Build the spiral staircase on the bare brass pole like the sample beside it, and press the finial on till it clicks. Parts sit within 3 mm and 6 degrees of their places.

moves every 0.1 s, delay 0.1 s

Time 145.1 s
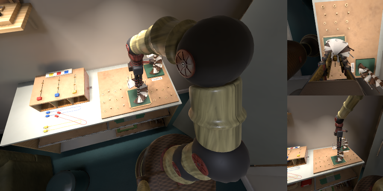C561 R490666367500600501478499597027e528538287

R501478499500500500540
R501466498500500500540
R503453495500500500540
R506446491500500500535
R508447485
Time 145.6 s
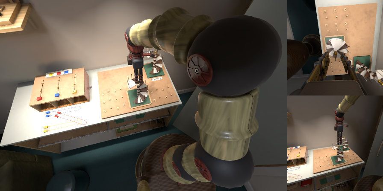C561 R491644364500600502478499597056e532534277

R509454482
R507469486
R504483493
R502494499
hold
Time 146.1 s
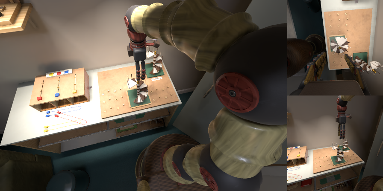C561 R493633360500600501478499597070e536531270

R501499499
hold
hold
R502498499
hold
